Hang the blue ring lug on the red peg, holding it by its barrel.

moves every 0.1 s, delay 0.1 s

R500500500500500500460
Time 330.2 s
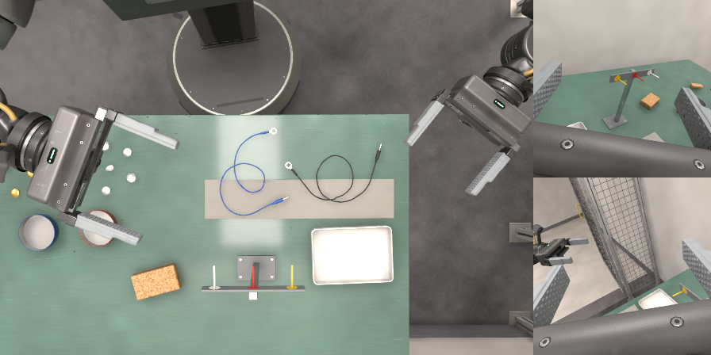C591 R469620245592507462462506408110e361653254 L565653252439507421421498561110e627681357

R503506499501499502460
R508516498502498505460
R515529497504497508500
R520540497506495512460
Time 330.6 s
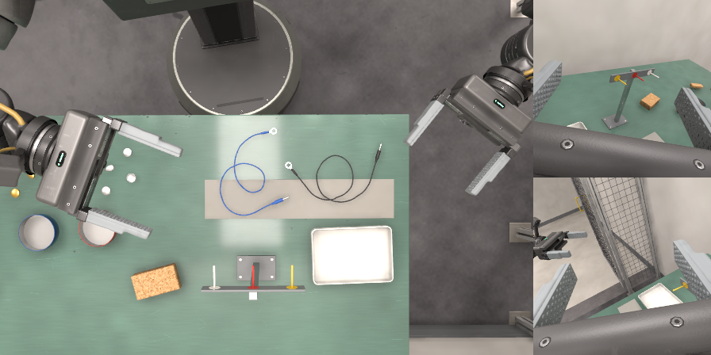C591 R471624245592512464463506407087e362654253 L565653252439507421421498561110e627681357

R523550498507494514460
R523555500507495515470
R522559503507495515500
R520559505506495515500e518506493
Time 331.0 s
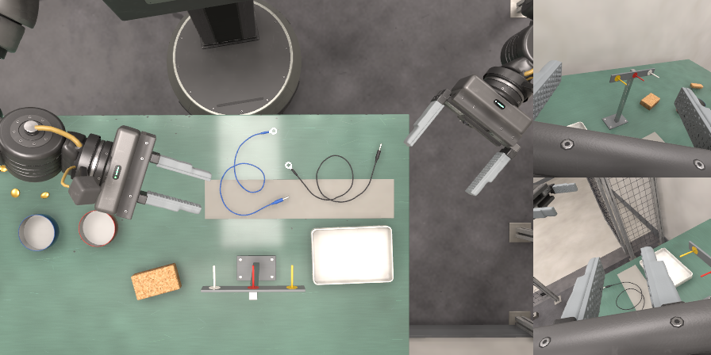C591 R481645244590533473469508405036e370657250 L565653252439507421421498561110e627681357

R518560508505496514500e515503495
R516558510504497513500
R515559513504497513500
R514559514504497513500e518507494
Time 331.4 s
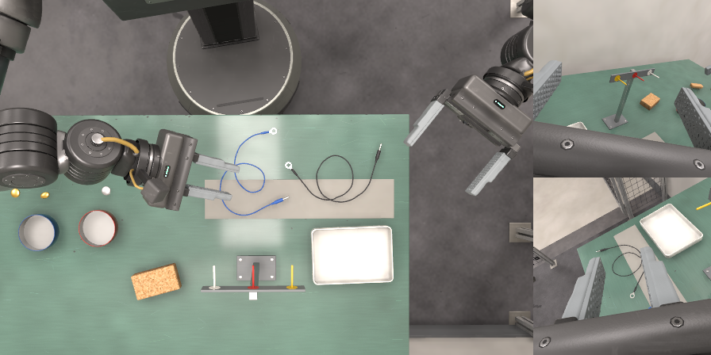C591 R488670248584552481473509404036e377661247 L565653252439507421421498561110e627681357

R512558515503497513500e519504495
R509557516502498512500
R508557519502498511500e523516496
R506557521502498511500e523512497
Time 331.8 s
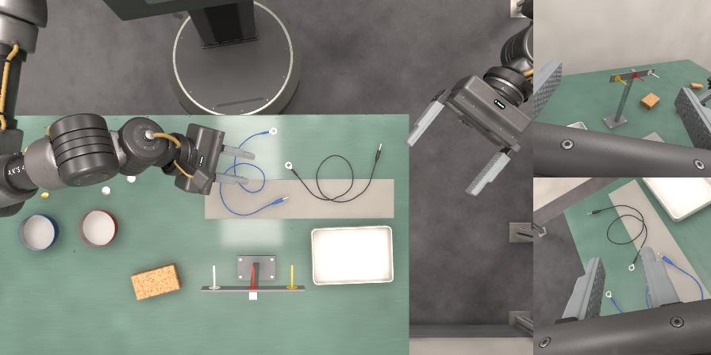C591 R493694254574566486475508404036e386665245 L565653252439507421421498561110e627681357

R504555523501499510500e524511498
R502555526500499510500e525518498
R500554528500499509500e524514499
R497553529499498509500e524513500
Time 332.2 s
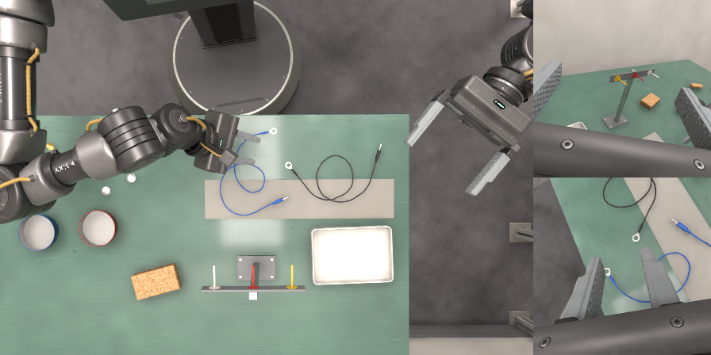C591 R495717264564576488476506403036e396671244 L565653252439507421421498561110e627681357

R494548528498499507500e523517503
R494542528498499506500
R495531522499499504500e518514504
R496522516499499503500e513503501
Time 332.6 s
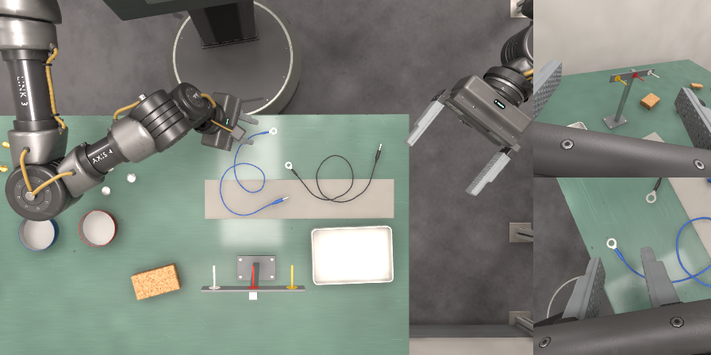C591 R493736275556582488477501403036e405679245 L565653252439507421421498561110e627681357

R497513508e507496500
R498505503500500501500e504497500
hold
hold
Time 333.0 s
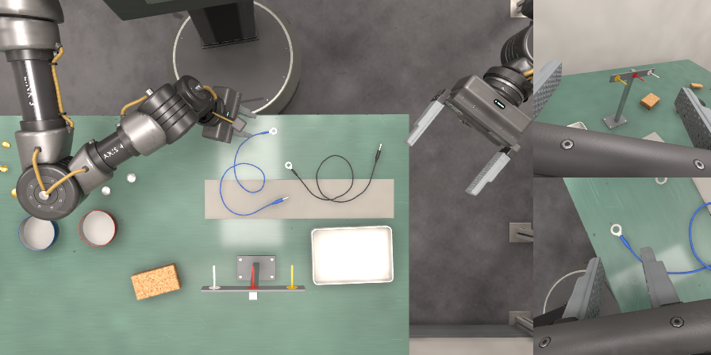C591 R492741278555583487477500403036e409679245 L565653252439507421421498561110e627681357

R501501500500500500484
R505508499
R510516497
R514523495
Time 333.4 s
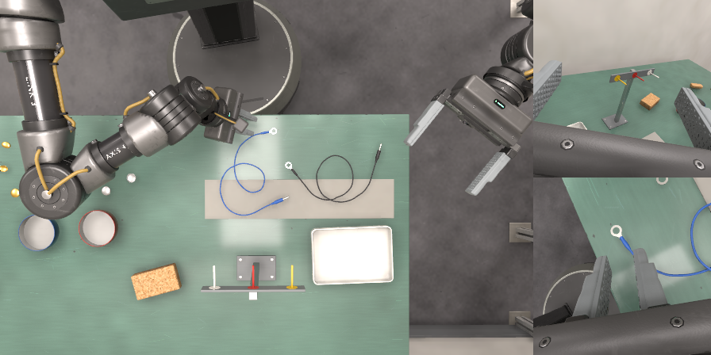C591 R493743278554583487477500403020e409681245 L565653252439507421421498561110e627681357

R516527494
R513525496
R510521497
R506517498
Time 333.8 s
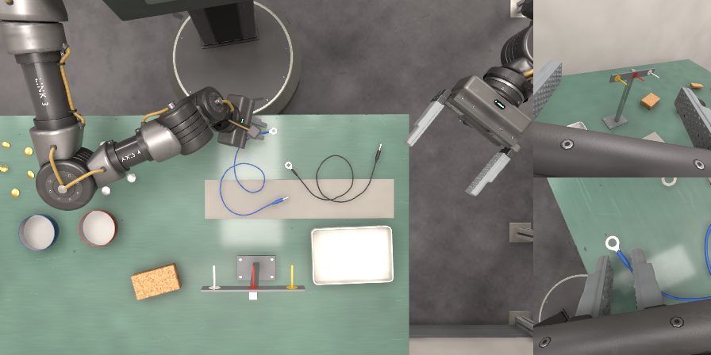C591 R499753276554583488477500403020e410692249 L565653252439507421421498561110e627681357

R504515499
R502509499
R500503500
hold
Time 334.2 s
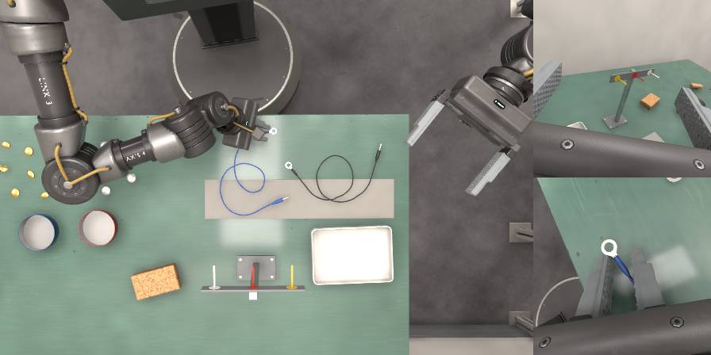C591 R501758275554583487477500403020e409698251 L565653252439507421421498561110e627681357

hold
hold
R500501500
R500502500500500500480
hold
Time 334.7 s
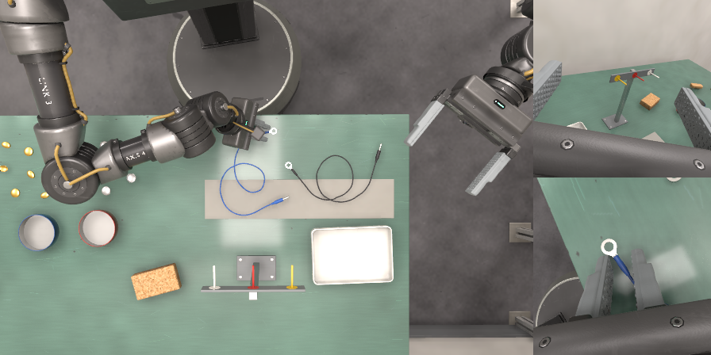C591 R501759276555583487477500403020e409698251 L565653252439507421421498561110e627681357

hold
hold
R500499500
R500490500
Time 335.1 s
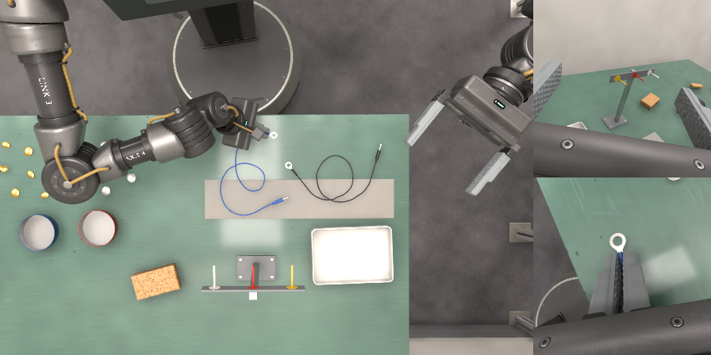C591 R500759276554583487477500403005e408698252 L565653252439507421421498561110e627681357

R500479498499501499500
R500471487495504497500
R501469474490508494500
R500468462485512491500
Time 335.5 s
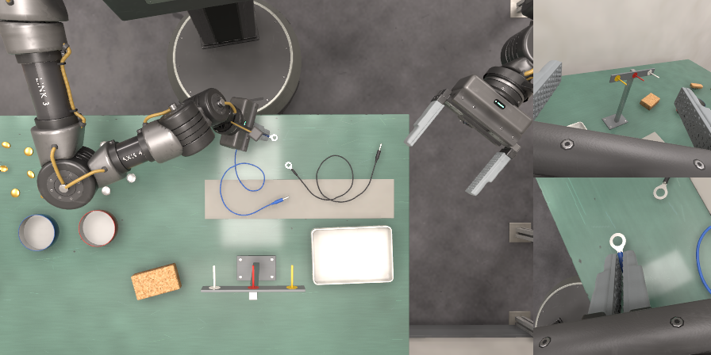C591 R501750272556580481473496404005e410693249 L565653252439507421421498561110e627681357

R499467455482514489500
R498466452480516489500e492494497
R497465453480517489500e493496498
R496464455480517489500
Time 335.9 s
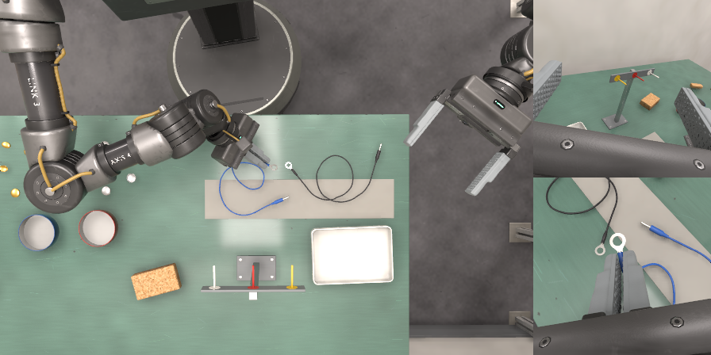C591 R500736254560563451453479414005e407689248 L565653252439507421421498561110e627681357

R495463456480517490500
R493462457481518490500
R492461459481518490500e515465492
R491462461481519491500e513481496
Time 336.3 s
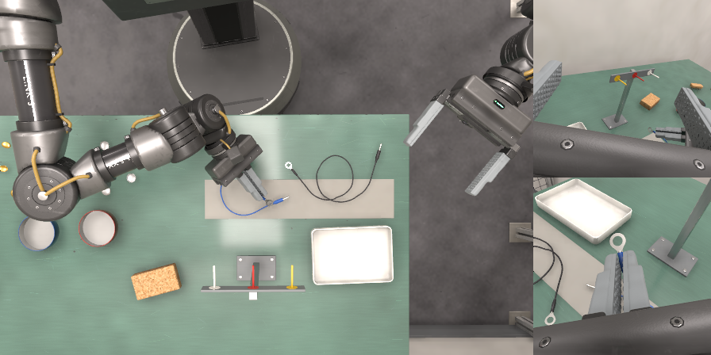C591 R498721236552538423430467437005e407678245 L565653252439507421421498561110e627681357

R490462463481519492500
R489466469484517493500
R490469474485515494500
R493477482489512495500
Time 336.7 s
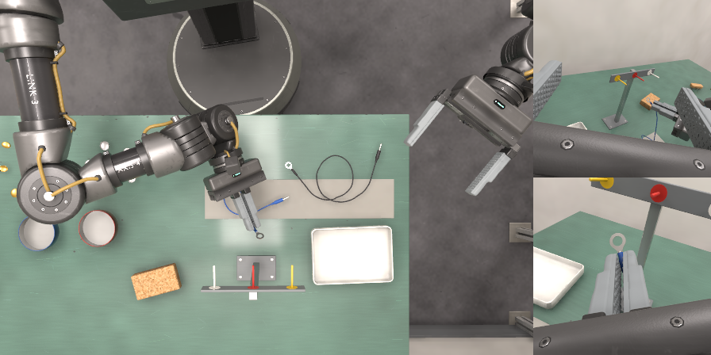C591 R494706221533512406414463465005e412672244 L565653252439507421421498561110e627681357

R495484489492508497500
R497492495496504498500
hold
hold
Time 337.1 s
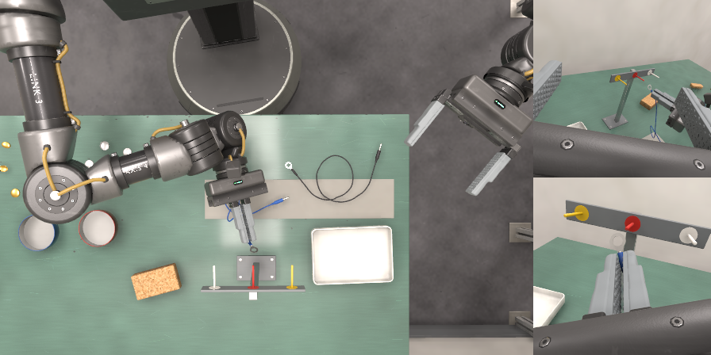C591 R492700217524501403409464477005e415672244 L565653252439507421421498561110e627681357

hold
hold
hold
R500498493
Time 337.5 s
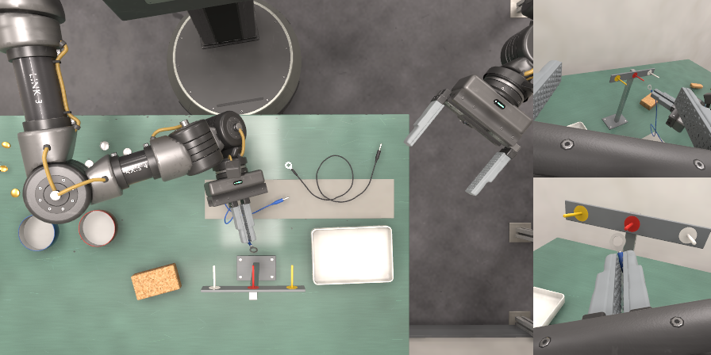C591 R492700217524501403409464477005e415672244 L565653252439507421421498561110e627681357

R499495487
R499496485
R499498488
R499500493
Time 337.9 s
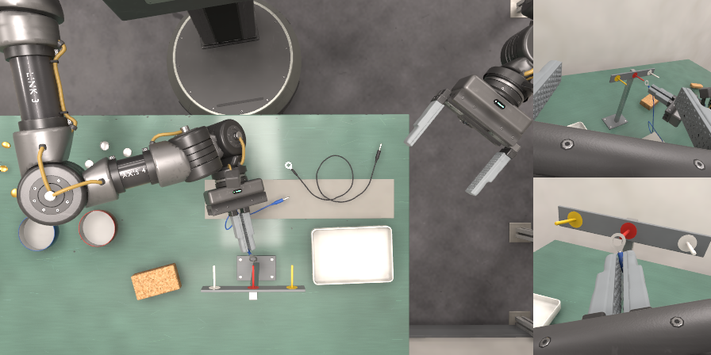C591 R492699212524501403409465477005e415668243 L565653252439507421421498561110e627681357

hold
R500500500
hold
hold
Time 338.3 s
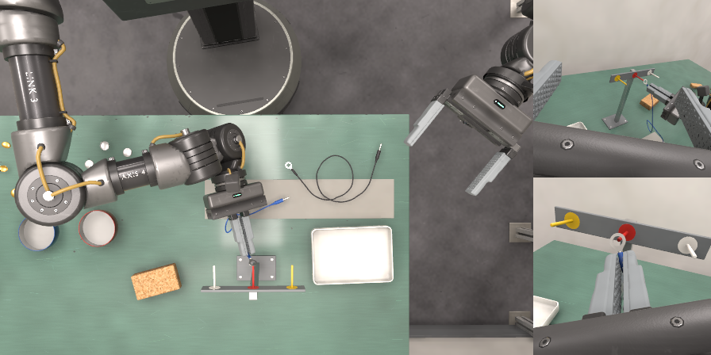C591 R492699211524501403409464477005e415667243 L565653252439507421421498561110e627681357

hold
hold
R500500497
R500501494
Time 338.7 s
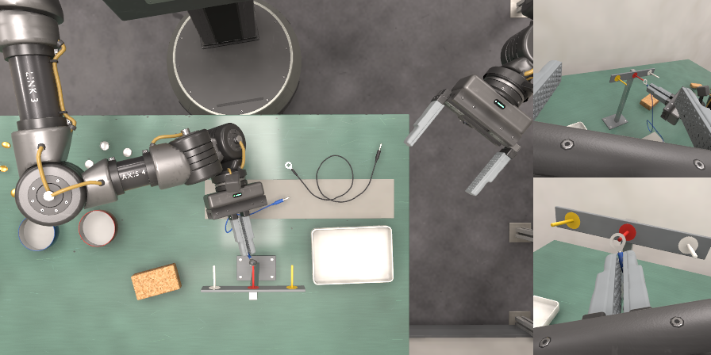C591 R492699211524501403409464477005e415667243 L565653252439507421421498561110e627681357

R500501491
R499502490
R499502489
R500502488
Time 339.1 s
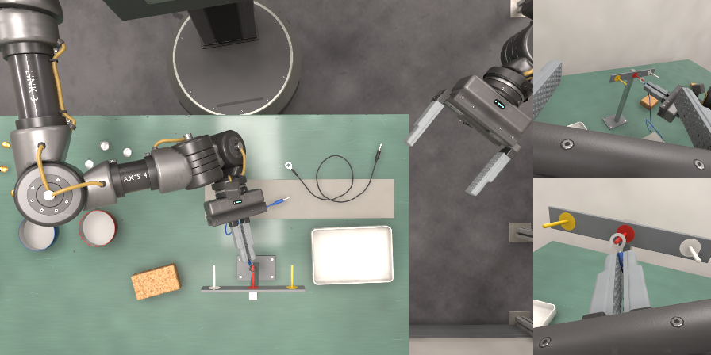C591 R492700207524501403409464477005e416664243 L565653252439507421421498561110e627681357

R500503487
R500502487
R500501492
hold
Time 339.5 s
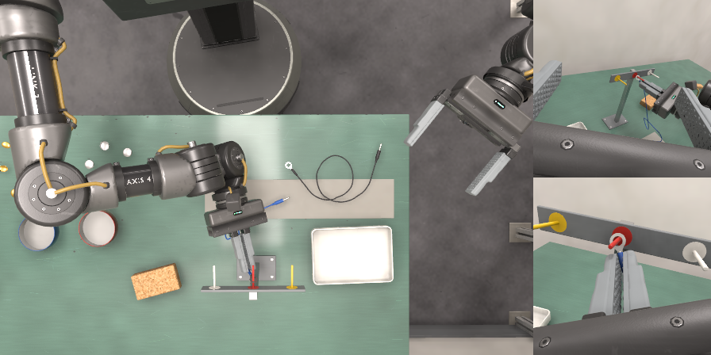C591 R492701202524501403409464477005e418659243 L565653252439507421421498561110e627681357

R499500500
hold
hold
hold
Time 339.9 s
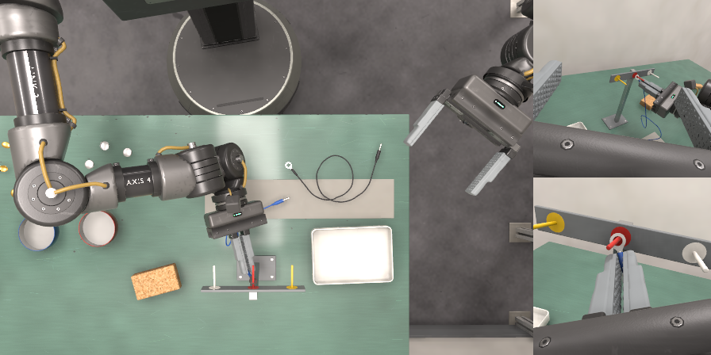C591 R492701202524501403409464477005e418659243 L565653252439507421421498561110e627681357

hold
hold
hold
hold
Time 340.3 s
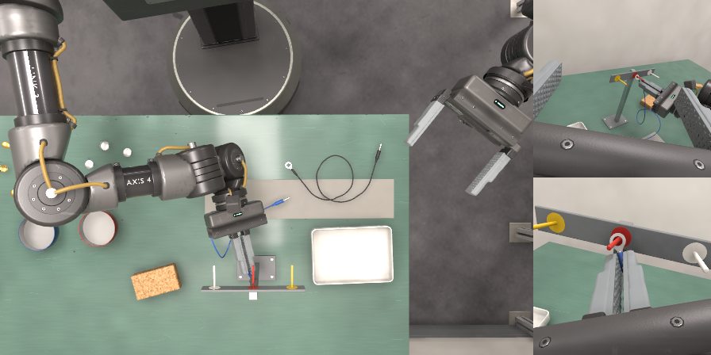C591 R492701202524501403409464477005e418659243 L565653252439507421421498561110e627681357

hold
hold
hold
hold
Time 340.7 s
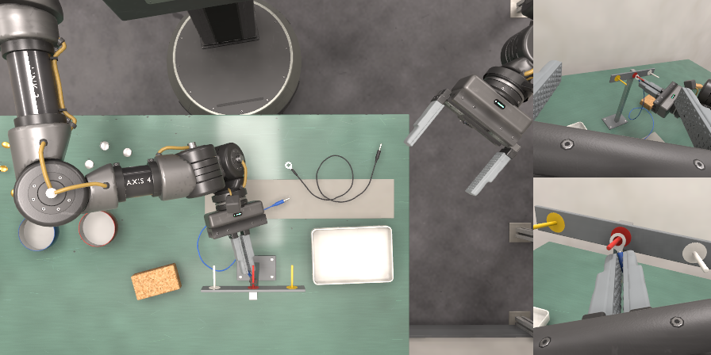C591 R492701202524501403409464477005e418659243 L565653252439507421421498561110e627681357

hold
hold
hold
hold
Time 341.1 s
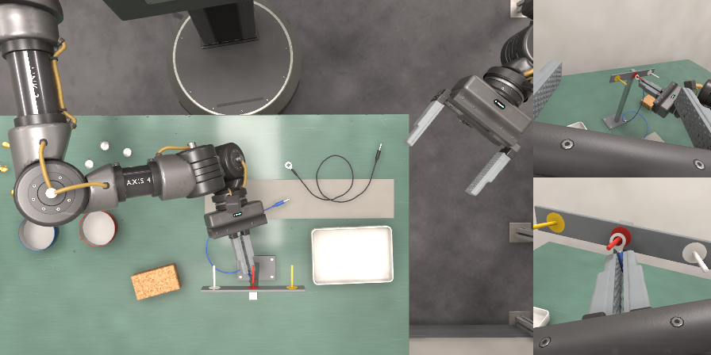C591 R492701202524501403409464477005e418659243 L565653252439507421421498561110e627681357

hold
hold
hold
hold
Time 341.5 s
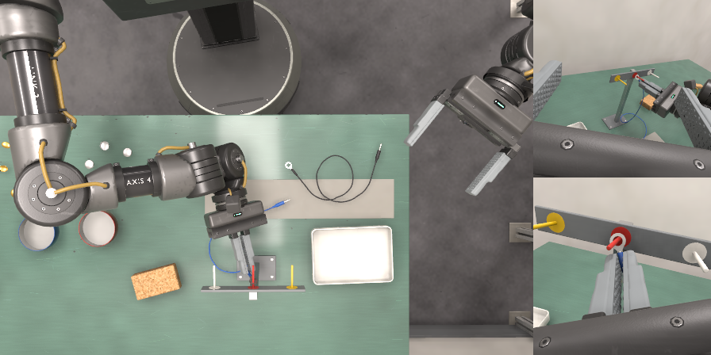C591 R492701202524501403409464477005e418659243 L565653252439507421421498561110e627681357

hold
hold
hold
hold
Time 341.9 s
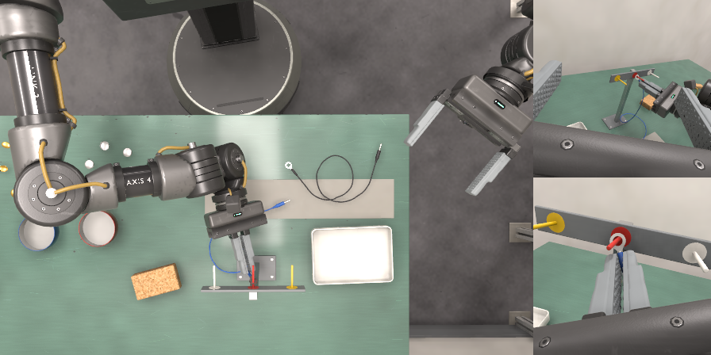C591 R492701202524501403409464477005e418659243 L565653252439507421421498561110e627681357

hold
hold
hold
hold
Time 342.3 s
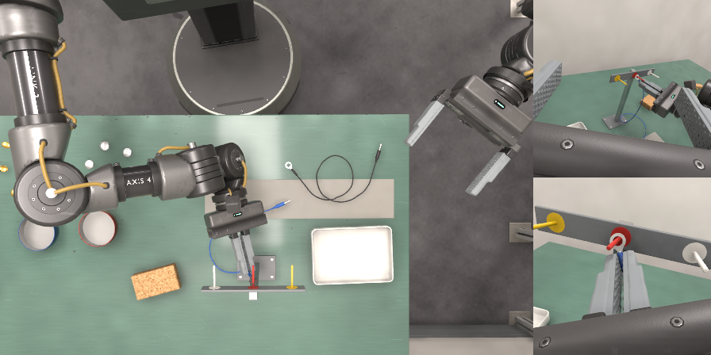C591 R492701202524501403409464477005e418659243 L565653252439507421421498561110e627681357

hold
hold
hold
hold
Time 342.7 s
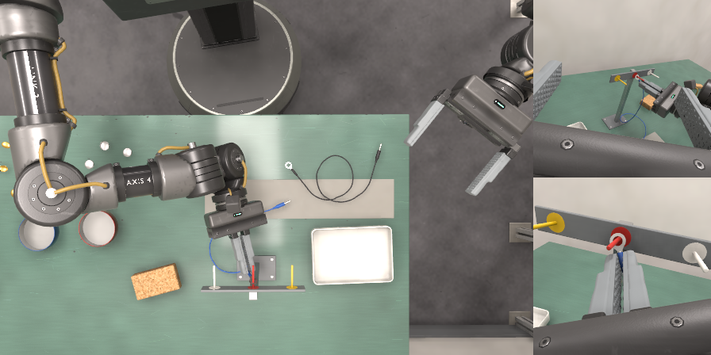C591 R492701202524501403409464477005e418659243 L565653252439507421421498561110e627681357

hold
hold
hold
hold
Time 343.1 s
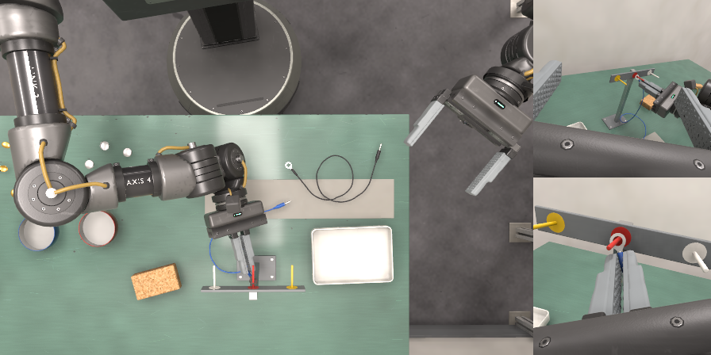C591 R492701202524501403409464477005e418659243 L565653252439507421421498561110e627681357

hold
hold
R500500500500500500526
hold
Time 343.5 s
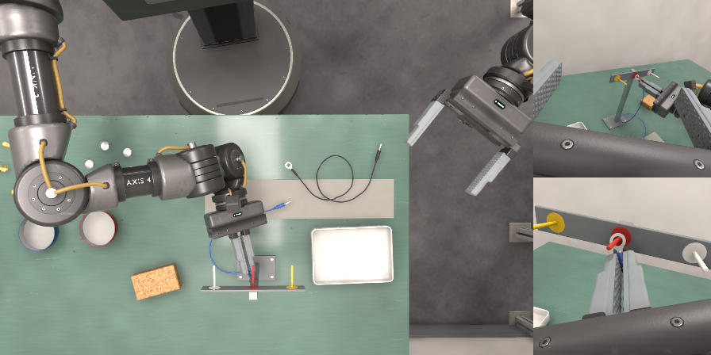C591 R492701202524501403409464477005e418659243 L565653252439507421421498561110e627681357

hold
hold
R500500500500500500523
R499499505
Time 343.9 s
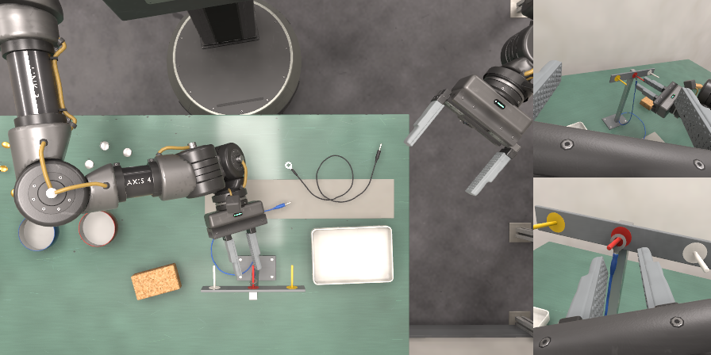C591 R492701202524501403409464477038e418659243 L565653252439507421421498561110e627681357

R497497513
R496495522
R495494530
R494493533
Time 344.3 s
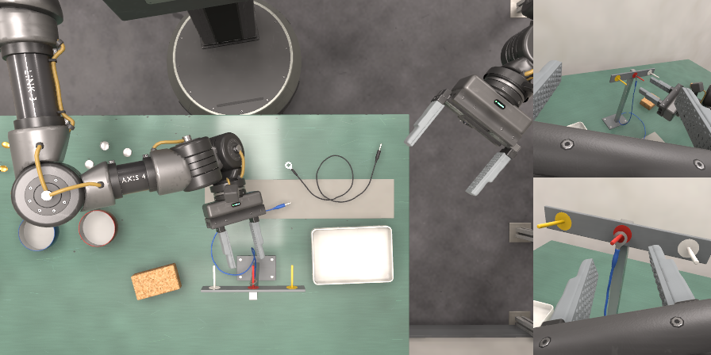C591 R491700208524502403409464477050e415663243 L565653252439507421421498561110e627681357

R494493533
R495495527
R497496520
R498497511
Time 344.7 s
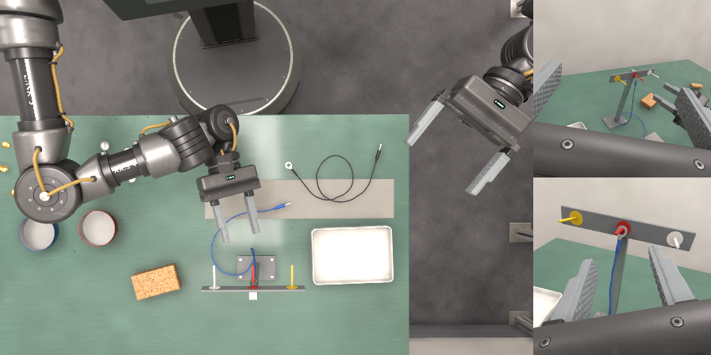C591 R489697221524502403409464477050e411674244 L565653252439507421421498561110e627681357

hold
R500500501
hold
hold
